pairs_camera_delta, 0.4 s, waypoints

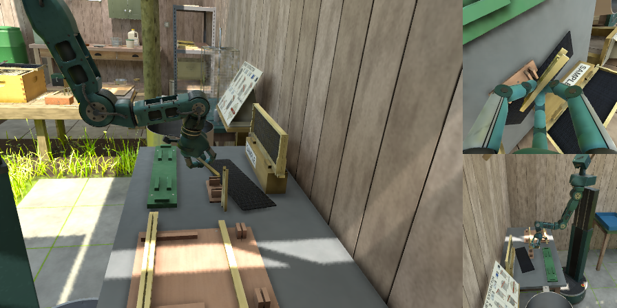R -93 23 1098, 22 50 83, 67 -70 24, 7, tips 0 -15 153, 9 5 151, -9 5 151. Base. Camera 554, 5 -92 -38

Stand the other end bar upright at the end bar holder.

position x=+9 y=-9 z=+8 rotation rx=+10.9 ry=+11.9 rz=+7.8 grip=-7 thumb thumb_x=+0 thumb_y=+14 thumb_z=-7 index index_x=-10 index_y=-8 index_z=-6 middle middle_x=+10 middle_y=-7 middle_z=-7 | base forward=+0 left=+0 turn_left=+0.0
